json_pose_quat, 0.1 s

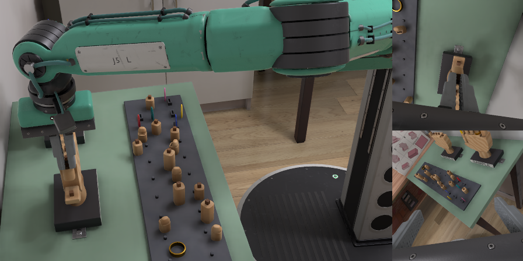R 458 -142 261, 31 77 -55, 75 -56 -36, 110. L 667 434 166, 0 0 -100, 99 10 0, 6. Base. Camera 519 1161 787, -7 -78 -62, -100 10 0
{"right": {"position": [0.458, -0.142, 0.261], "rotation": [0.345, -0.821, -0.319, -0.324], "gripper": 0.110}, "left": {"position": [0.667, 0.434, 0.166], "rotation": [0.001, -0.669, -0.743, -0.001], "gripper": 0.006}, "base": [0.000, 0.000, 0.000]}

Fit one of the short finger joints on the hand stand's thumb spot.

{"left": {"position": [0.667, 0.436, 0.165], "rotation": [0.001, -0.668, -0.744, 0.000], "gripper": 0.000}}
